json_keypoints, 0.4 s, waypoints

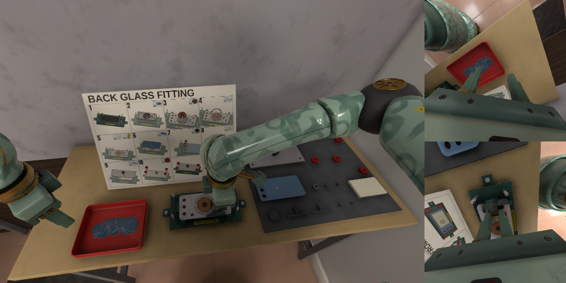R 365 -57 53, 0 0 -100, -100 0 0, 18. L 346 317 128, -1 0 -100, 71 71 -1, 56. Base. Head -7 49. Camera 153 -9 547, 66 -8 -75, -12 -99 0
{"right": {"points": [365.4, -56.9, 173.3, 383.6, -57.3, 53.2, 346.1, -57.5, 53.4]}, "left": {"points": [347.5, 317.1, 248.3, 372.9, 344.1, 128.0, 319.0, 289.9, 128.7]}, "base": [0.0, 0.0, 0.000], "head": [-0.119, 0.849]}

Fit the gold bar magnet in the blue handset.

{"right": {"points": [366.5, -57.4, 164.3, 380.8, -57.5, 44.3, 351.3, -57.3, 44.4]}, "left": {"points": [347.3, 317.2, 248.2, 373.1, 343.5, 127.8, 318.9, 289.5, 128.7]}, "base": [0.2, -0.2, 0.000]}
